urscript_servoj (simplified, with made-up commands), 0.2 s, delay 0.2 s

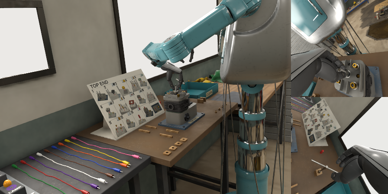R joints 15 62 -22 131 48 -69 28, 389 -271 273, 0 0 -100, 94 34 0, 29, tips 15 25 124, 21 69 125, 4 69 126. L joints 58 27 -73 83 98 -94 -99, 357 110 193, -1 -1 -100, 88 47 -1, 2, tips 15 -36 124, 24 -54 126, 6 -53 125. Torso joints 508. Base. Camera -13 1304 498, 40 -88 -26, -92 -39 -10
right: servoj([0.2622, 1.0889, -0.3875, 2.2853, 0.8427, -1.2117, 0.4924])
right: rq_move(177)
right: set_thumb([0.015, 0.025, 0.124])
right: set_index([0.021, 0.069, 0.125])
right: set_middle([0.004, 0.069, 0.126])
left: servoj([1.0199, 0.4669, -1.2719, 1.4526, 1.7124, -1.6360, -1.7312])
left: rq_move(249)
left: set_thumb([0.015, -0.036, 0.124])
left: set_index([0.024, -0.054, 0.126])
left: set_middle([0.006, -0.053, 0.125])
set_torso([0.508])
set_base([0.000, 0.000, 0.0000])

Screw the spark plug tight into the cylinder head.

right: servoj([0.2618, 1.0889, -0.3878, 2.2868, 0.8416, -1.2126, 0.4936])
right: set_thumb([0.015, 0.024, 0.124])
left: servoj([1.0192, 0.4721, -1.2710, 1.4607, 1.7106, -1.6334, -1.7228])
left: rq_move(236)
left: set_thumb([0.017, -0.033, 0.124])
left: set_index([0.024, -0.057, 0.125])
left: set_middle([0.006, -0.055, 0.125])
